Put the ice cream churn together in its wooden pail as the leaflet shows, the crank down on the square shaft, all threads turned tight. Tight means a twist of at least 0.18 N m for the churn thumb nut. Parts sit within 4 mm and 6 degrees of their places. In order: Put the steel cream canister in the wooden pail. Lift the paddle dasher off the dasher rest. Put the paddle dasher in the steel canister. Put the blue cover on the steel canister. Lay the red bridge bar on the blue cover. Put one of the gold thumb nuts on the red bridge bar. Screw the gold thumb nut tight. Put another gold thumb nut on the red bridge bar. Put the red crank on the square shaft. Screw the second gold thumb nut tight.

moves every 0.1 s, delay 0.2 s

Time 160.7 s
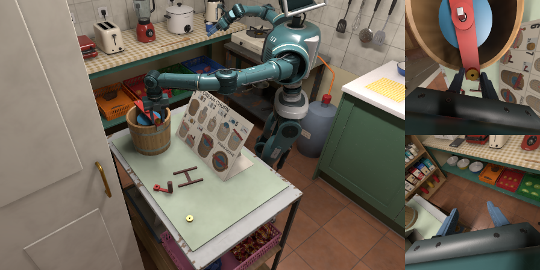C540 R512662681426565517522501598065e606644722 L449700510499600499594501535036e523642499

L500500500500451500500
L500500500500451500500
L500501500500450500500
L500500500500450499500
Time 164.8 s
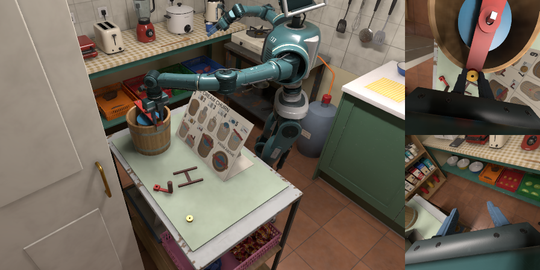C540 R512662681426565517522501598065e606645722 L449700511500600499584501555024e523642500

L500500500500497500500
hold
hold
hold
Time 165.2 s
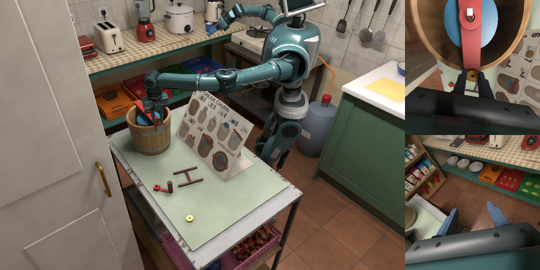C540 R512662681426565517522501598065e606645722 L449700511500600499591501541024e523643500

hold
L500500500500499500521
hold
hold
hold
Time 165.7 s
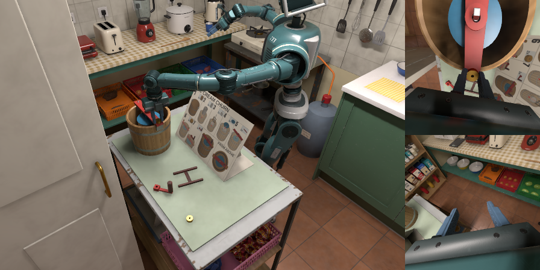C540 R512662681426565517522501598065e606645722 L449700511500600499589501545029e523643500

hold
hold
L500496500
L500491500
L500484498500499500500
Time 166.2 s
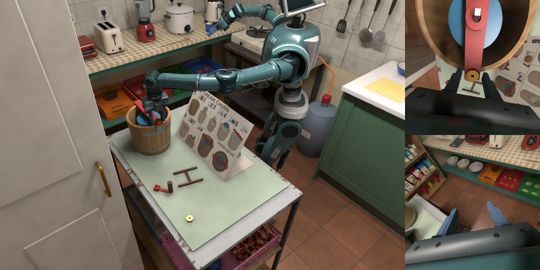C540 R512662681426565517522501598065e606645722 L449700511500600499589501545045e523642500

L502480496501498500506
L504483491502495501500
L506490486502491502510
L509500480503487502500
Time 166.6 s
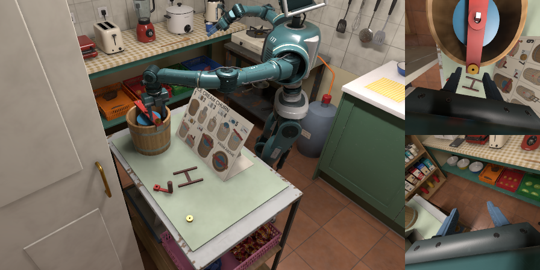C540 R512662681426565517522501598065e606645722 L449692509499600501587501549051e524639498

L510507476505485503505
L511511473505483504500
L512512472505482504500
L511512473504483504500
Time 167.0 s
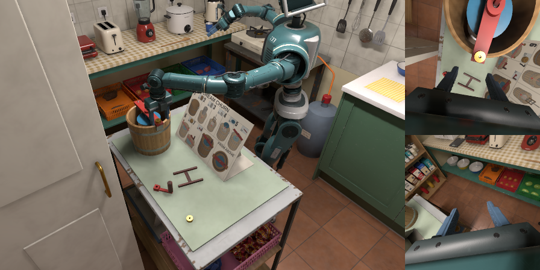C540 R512662681425565516522501598065e606645722 L454694499493600506574501567064e531641486

L511511473504483504500
L511511473504483504500
L511512472504483505503
L511512472503483505500
